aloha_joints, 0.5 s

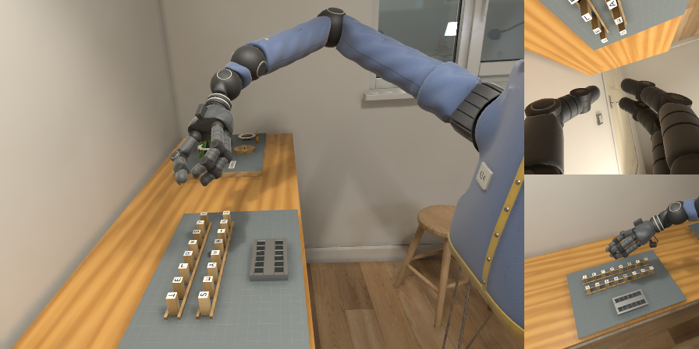R joints 126 49 -120 116 -17 22 26, 754 -22 260, 20 82 -54, -90 37 23, 28, tips 0 -28 177, 15 22 178, -15 22 178. Torso joints 490. Base. Camera 558 710 543, 7 -93 -37, -100 -5 -6
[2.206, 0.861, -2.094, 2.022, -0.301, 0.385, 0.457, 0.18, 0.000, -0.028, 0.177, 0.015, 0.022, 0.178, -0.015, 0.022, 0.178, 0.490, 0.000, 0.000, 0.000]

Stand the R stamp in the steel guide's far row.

[2.155, 0.848, -2.021, 1.940, -0.484, 0.485, 1.310, 0.11, 0.000, -0.025, 0.176, 0.015, 0.021, 0.178, -0.015, 0.021, 0.178, 0.490, 0.000, 0.000, 0.000]
